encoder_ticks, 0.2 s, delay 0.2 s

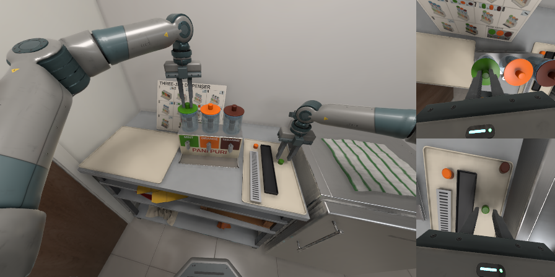R joints 98 54 -111 101 -88 75 -124, 599 -356 50, 0 0 -100, -16 -99 0, 41. L joints 108 21 -92 75 -76 99 -119, 684 112 286, 0 0 -100, 11 -99 0, 21. Torso joints 630. Base. Head 2 42. Camera 139 1 582, 74 3 -67, 4 -100 0
3168,2661,790,3202,1047,2906,635,41,3272,2292,1006,2907,1188,3169,695,21,630,0,0,2048,2071,2527

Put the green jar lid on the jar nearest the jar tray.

3168,2661,790,3201,1047,2907,635,41,3271,2291,1005,2905,1188,3170,694,36,630,0,0,2048,2071,2527
